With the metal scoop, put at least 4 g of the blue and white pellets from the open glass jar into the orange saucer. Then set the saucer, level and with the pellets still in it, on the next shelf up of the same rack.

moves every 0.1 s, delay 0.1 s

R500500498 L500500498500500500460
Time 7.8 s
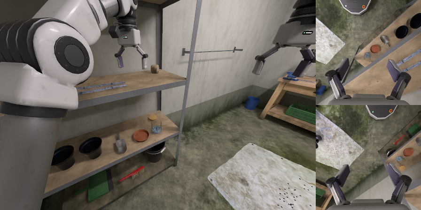C530 R594521334500600500403500525096e576503266 L474521365500600500403500525096e456503297

L500504500500502501460
L500510502501504502460
L500519506502507505460
L501527508503510507465
L501535509504513509500
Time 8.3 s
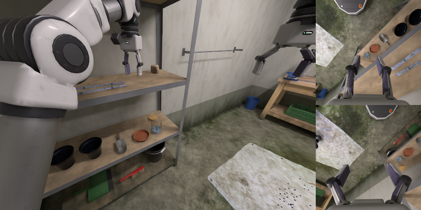C530 R594521334500600500403500525096e577503266 L474527367495600502405495532041e457502296

L501540509505515510500
L500543509505516510500
R499499498 L500543509505516510500
L500544508505516511500
L500544508505516511500
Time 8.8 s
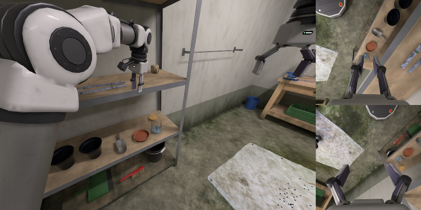C530 R594521334500600500403500525096e576504266 L475548373480597512419477554026e462500291

L500544507505516511500
L500545507505516510500
L500542507504515510500
L500537506504514509500
L500530505503511507500
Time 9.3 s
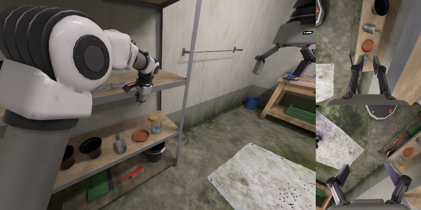C530 R594521334500600500403500525096e576504266 L475570377467591525442460571026e469502289

L500521503503508505500
L500511501502505502500
L500504499
L499500499
L499499499500500500500
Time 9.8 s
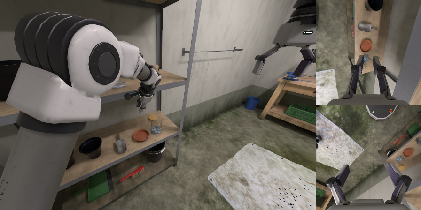C530 R594521334500600500403500525096e576503266 L475578378465588532452454575026e473503290

R499500499
L499500499
R499504498e501507504 L499504499e501506504
R499510498e501513504 L499509499e501512503
R499516498e501521504 L500516499e501520503
R499522499e501524503 L500522499e501524503
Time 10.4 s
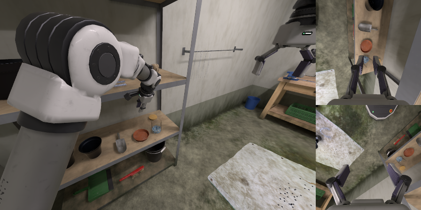C530 R594521334500600500403500525096e576503266 L475579379465588531452454575026e473502290

R499528499e500522500 L499527499e501526504
R499527498e500522499 L499527499e501525504
R499523498e501523502 L499524499e501525504
R499521498e501524503 L500521499e501524503
R500521499e501524504 L500520499e501523503
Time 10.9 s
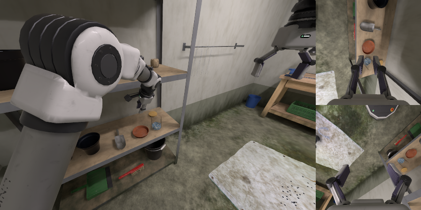C530 R594523334500600500403500525096e576501265 L475580379465588531452454575026e473503290

R500520498e501524504 L499520499e500523503
R499520499e501525505 L499519499e500523503
R499520498e501525504 L499519499e500524503
R499521498e501525504 L500520499e501524503
R499522498e501524503 L500522499e501524503
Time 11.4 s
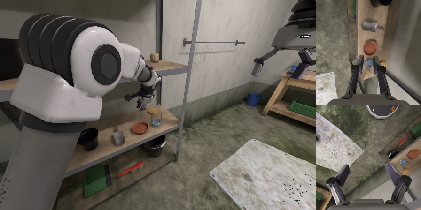C530 R594522334500600500403500525096e576501265 L475580379465588531452454575026e473503290

R499522499e501525504 L499522499e501524503
R499520499e501525505 L499521499e500523503
R499517499e502527507 L499517499e500523502
R499512498e502526509 L500511499e500520501
L500504499
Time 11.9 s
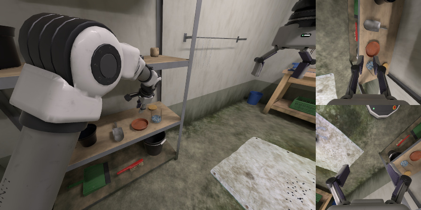C530 R594522334500600500403500525096e576502265 L475579379465588531452454575026e473503290

hold
hold
hold
hold
L495505504502501502500
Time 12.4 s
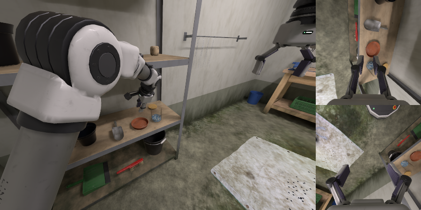C530 R594521334500600500403500525096e576504266 L475578379465588531452454575026e473503290

L491511509505502504500
L484518514507504507500
L480523517509506509500
L477526518510509512500
L476529518509511513500
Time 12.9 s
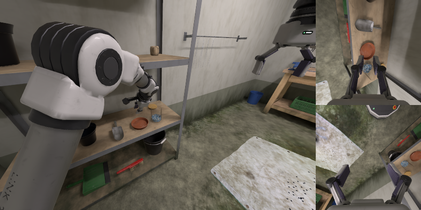C530 R594521334500600500403500525096e576504266 L468586385458581542463442573026e472505294

L478528516508513513500
L480527516507514513500
L483524516506515513500
L485522517506515512500
L489521519506516510500
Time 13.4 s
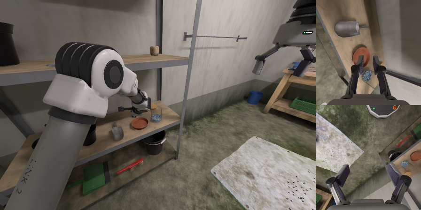C530 R594521334500600500403500525096e576503266 L458600394454565561494430571026e469511303

L493520521505517509500
L497519523505519507500
L500519525504519505500
L501521527503520503500
L500522529501520503500
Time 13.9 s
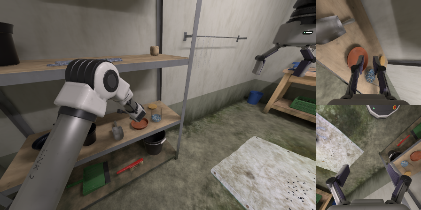C530 R594521334500600500403500525096e576503266 L456610406468555577524426563026e461519314

L498524529498519502500
L495526529495519501500
L491527526492518500500
L489526523490517500500
L489522519489517499500
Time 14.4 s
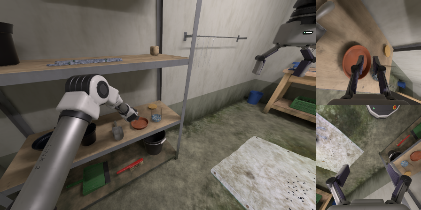C530 R594521334500600500403500525096e576503266 L453624420491561579544432558026e447530325

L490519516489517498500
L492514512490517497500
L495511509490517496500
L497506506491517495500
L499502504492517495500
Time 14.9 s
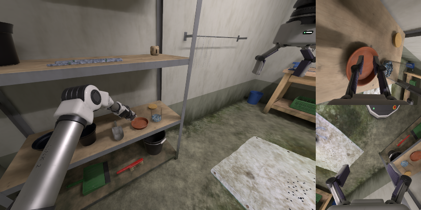C530 R594521334500600500403500525096e577503266 L450633427515575565558440555026e435541331

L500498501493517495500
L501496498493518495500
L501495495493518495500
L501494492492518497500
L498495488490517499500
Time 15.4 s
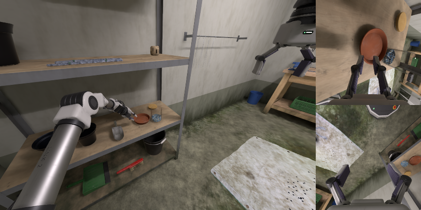C530 R594521334500600500403500525096e577503266 L450632427539580546569442543026e429549333

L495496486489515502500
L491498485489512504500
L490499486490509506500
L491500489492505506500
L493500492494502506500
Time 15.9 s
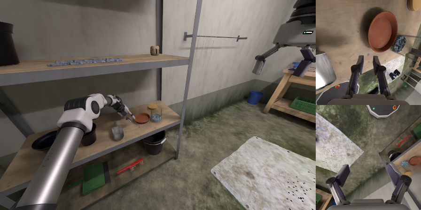C530 R594521334500600500403500525096e577503266 L446632421542588521580453537026e428555335

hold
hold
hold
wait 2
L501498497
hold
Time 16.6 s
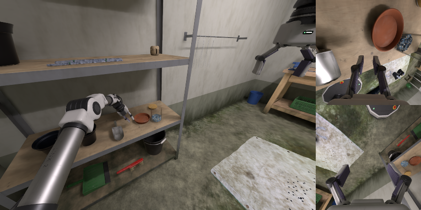C530 R594521334500600500403500525096e577503266 L445632420538591518582458538026e429556335

hold
hold
L492498498501500499506
L482498497502499498500
L469497497503498497500
L459497496503497497500
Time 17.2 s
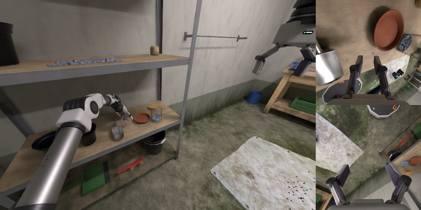C530 R594521334500600500403500525096e576503266 L441632419539590519582456538032e426555334

L451497495504496497500
L448497495504495497500
L450496495504495498500
L456496495504496498500
L468497496503497499500
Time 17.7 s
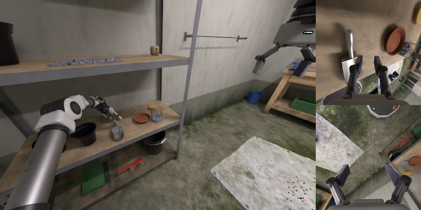C530 R594521334500600500403500525096e577503266 L418631417543586527576449540032e410555330

L478498497502498500500
L489498498
hold
hold
hold
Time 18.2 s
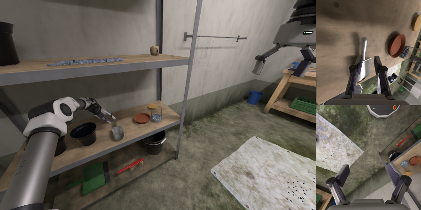C530 R594521334500600500403500525096e577503266 L407630416543585531575447541032e403556327

L502508496
L504517494
L506525494
L508527497501499500500
L509524500
L509519501
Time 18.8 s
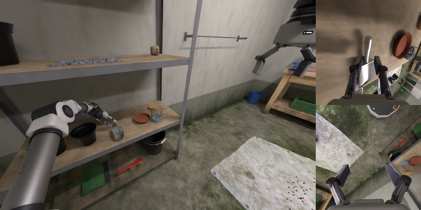C530 R594521334500600500403500525096e577503266 L410639415543585532574447541032e404559329

L508513502500500500500
L507511502
L504506501
hold
L501501500500500500468
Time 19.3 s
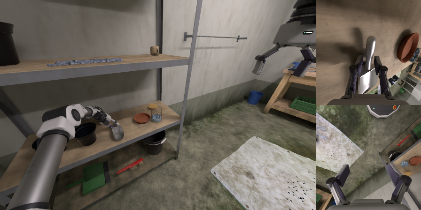C530 R594521334500600500403500525096e577503266 L413647417543585532574447541032e407564331

hold
hold
hold
hold
hold
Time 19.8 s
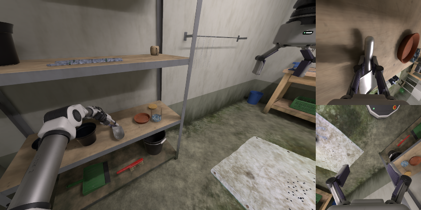C530 R594521334500600500403500525096e577503266 L413647417543585532574447541016e407565331

hold
hold
L500498498
hold
L500497498
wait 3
L502491500501500499500
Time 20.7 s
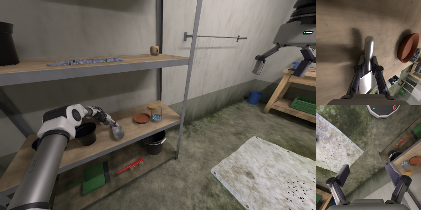C530 R594521334500600500403500525096e577503266 L413647416543585532574447541016e407564331

L504484503503501498500
R501500498 L511478508507501497500
L517477513511502495500
L523478518514502494500
L525481521516502494500
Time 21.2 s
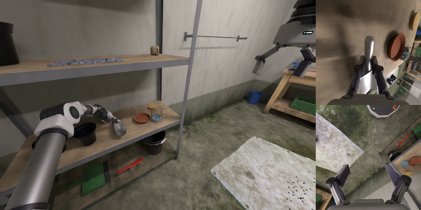C530 R594521334500600500403500525096e577503266 L417639421547578540572439533016e407560330

L526482522517501494500
L524482521518500495500
L521482518517499496500
L519483516514498497500
L514486512511498498500
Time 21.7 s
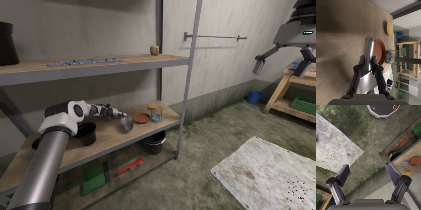C530 R594521334500600500403500525096e577503266 L429631432553560560567427514016e411559332

L509490507507498499500
L504494503504499499500
hold
L501498499
hold
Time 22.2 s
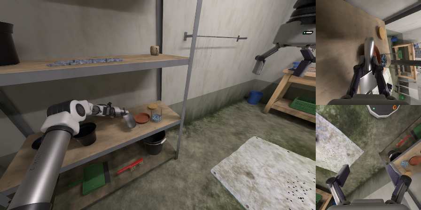C530 R594521334500600500403500525096e577503266 L432628435553554566566425509016e413558332

hold
hold
hold
L502498499
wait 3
L505495500503499500500
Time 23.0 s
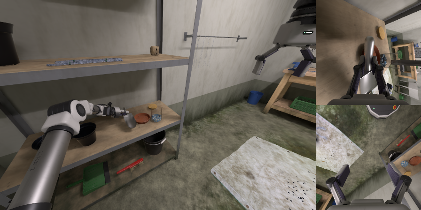C530 R594521334500600500403500525096e577503266 L433628435553554566566425509016e414558332

L511490502506499499500
L516482507509497500500
L519475511511496502500
L521467516511494506500
L522460519511492509500
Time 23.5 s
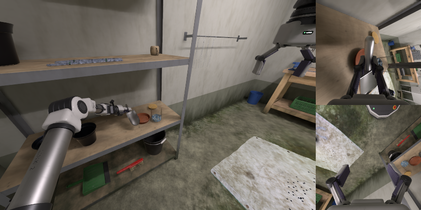C530 R594521334500600500403500525096e577503266 L439621439549546574567426502016e417554332

L523455520509490511500
L524454519507489512500
L526454517505489513500
L525457515504489513500
L520468510503491509500
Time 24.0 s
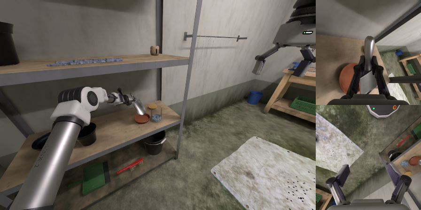C530 R594521334500600500403500525096e577503266 L451599450526543586580440505016e431543331

L513482505502494505500
L507489503502496503500
L506491502502496503500
L508491500501497503500
L509491500501497504500
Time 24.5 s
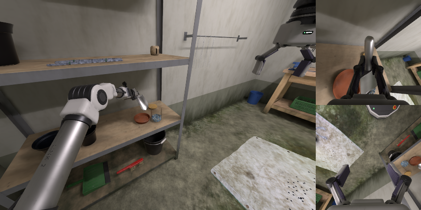C530 R594521334500600500403500525096e577503266 L456591453514542589584447512016e441540331

L507489501502497504500
L507490501502496503500
L514486501503494505500
L525480503505491509500
L538475502507488512500
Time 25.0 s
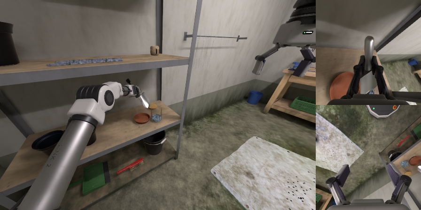C530 R594521334500600500403500525096e577503266 L462586455504540591587454517016e448540330

L547477498507487513500
L549486494507488512500
L546499490505490510500
L535513491505492508500
L519525493504496506500
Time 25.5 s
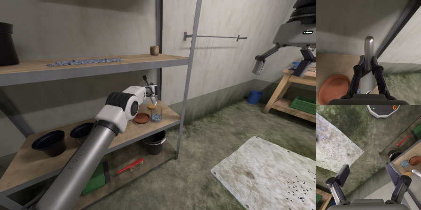C530 R594521334500600500403500525096e576503266 L483580454479530593590470530016e469547330

L506533496504499506500
L503536496504500507500
L505536495505500508500
L507535493506500509500
L507530493506500509500
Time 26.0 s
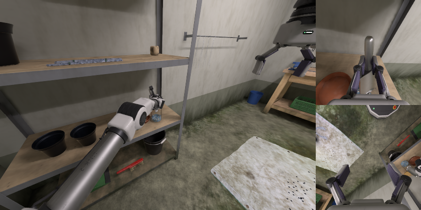C530 R594521334500600500403500525096e576503266 L488597453473519594593479531016e476559331

L506526493505500507500
L504520495503500504500
L502517496
L501514497
L500512497
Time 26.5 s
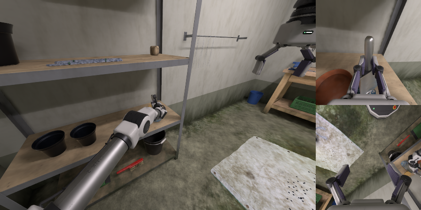C530 R594521334500600500403500525096e576503266 L491609451472511595594485530016e479570332

L499511498498501498500
L498508499496501494500
L496505500494500491500
L496504500493500490500
L497503500493500490500
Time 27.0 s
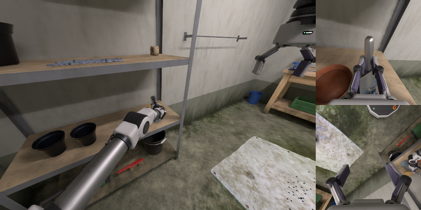C530 R594521334500600500403500525096e576503266 L490613452473518595593479530016e478571333

L497502500493500489500
L497500500494500489500
L496498501494500489500
L496494501495500491500
L495489500496500493500
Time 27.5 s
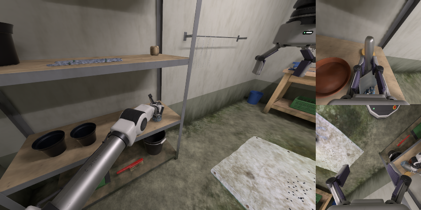C530 R594521334500600500403500525096e576503266 L489613453477532592588467533016e476567333

L496484500
L496482500499500498500
L496483500
L495484500500500499500
L496488499
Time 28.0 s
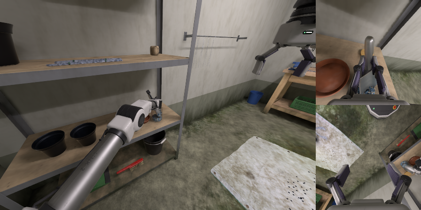C530 R594521334500600500403500525096e576503266 L487606454479536591587464534016e474563333

L497494498
hold
L499498498
hold
hold
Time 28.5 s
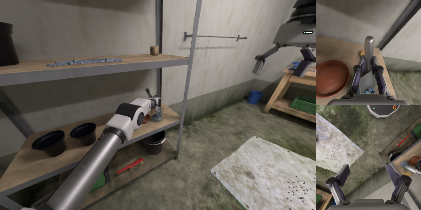C530 R594521334500600500403500525096e576503266 L486604454479536591587463534016e473561332

hold
hold
L498500497
hold
hold
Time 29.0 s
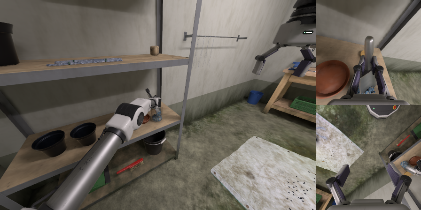C530 R594521334500600500403500525096e576503266 L486604454479536591587463534016e473561332

hold
hold
hold
hold
hold
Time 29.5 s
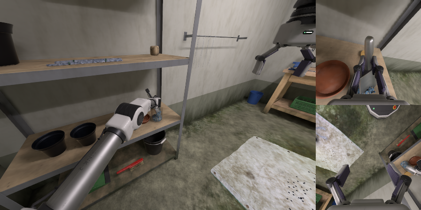C530 R594521334500600500403500525096e576503266 L486604454479536591587463534016e473561332

hold
hold
hold
L494495500499500498500
L490491502498500496500
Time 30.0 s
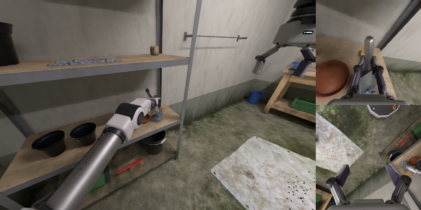C530 R594521334500600500403500525096e576503266 L486604454480537591587463534016e473561332

L486485505496500494500
L486481506496500492500
L488477505496501493500
L491474503497500495500
L495472500498500497500
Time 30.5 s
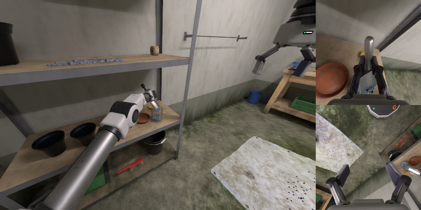C530 R594521334500600500403500525096e576503266 L480596457484544588582457537016e468559334

L497473498499500497500
L492480497499500497500
L484490497498500495500
L476500498497499493500
L472507498496499493500
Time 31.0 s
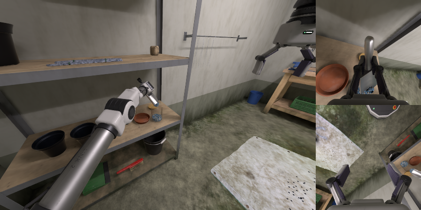C530 R594521334500600500403500525096e576503266 L475587458487548587579452538016e464555334

L467512498495498493500
L463515498495498492500
L460518496496497493500
L460520495498495496500
L461522493500494499500
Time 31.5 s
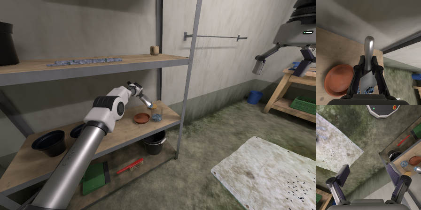C530 R594521334500600500403500525096e576503266 L457595458490556582571446545016e454553335

L464525492501494502500
L469530491501495504500
L476533492501495504500
L487528493502497505500
L497519493503498507500
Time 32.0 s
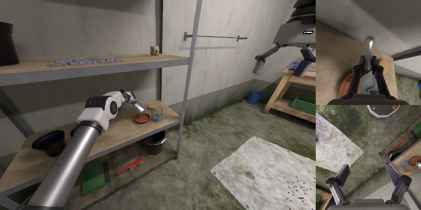C530 R594521334500600500403500525096e577503266 L442610455480554582569448551016e446554336

L506505492505499510500
L511495491506500513500
L515490491507500515500
L517490490507500516500
L519491490508500517500
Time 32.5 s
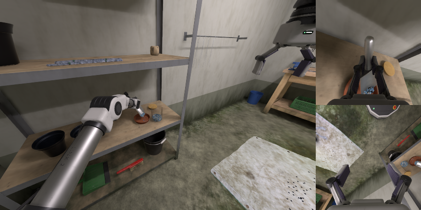C530 R594521334500600500403500525096e576503266 L446611452470541586578459547016e451553335

L520492490508500518500
L521494490508500518500
L520495490508500518500
L520497490508500518500
L520497490508500518500
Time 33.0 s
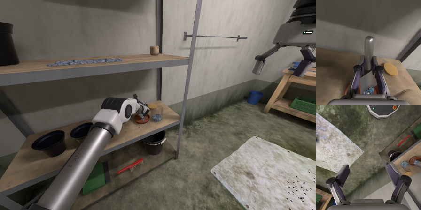C530 R594521334500600500403500525096e576503266 L456608448461518590588480542016e461555334

L522499490508500519500
L522498489509499519500
L522498489509499518500
L522496489509500518500
L522496489508500518500
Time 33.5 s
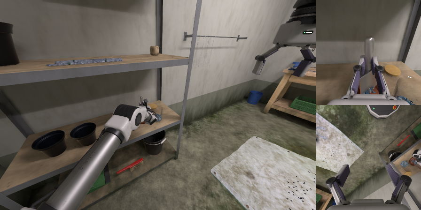C530 R594521334500600500403500525096e576503266 L467608443458492591591503542016e470563334

L522496489508500518500
L521497490508500518500
L520498490508500518500
L519498490508500518500
L517497491508500517500
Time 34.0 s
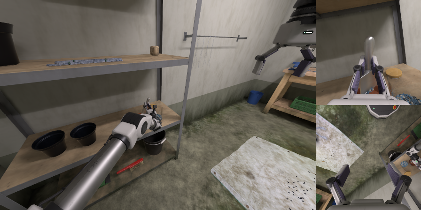C530 R594521334500600500403500525096e576503266 L478607438465467588586526544016e476573333

L515497492507501516500
L513498493507501514500
L510497495506500511500
L507498496504500509500
L505497496503500507500
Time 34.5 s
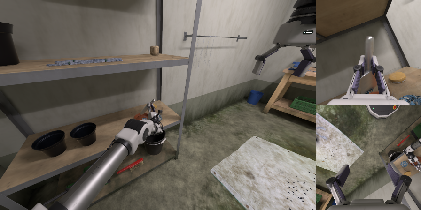C530 R594521334500600500403500525096e576503266 L485606436475451583577541548016e477582333

L503498497502501505500
L502498498502500503500
hold
hold
hold
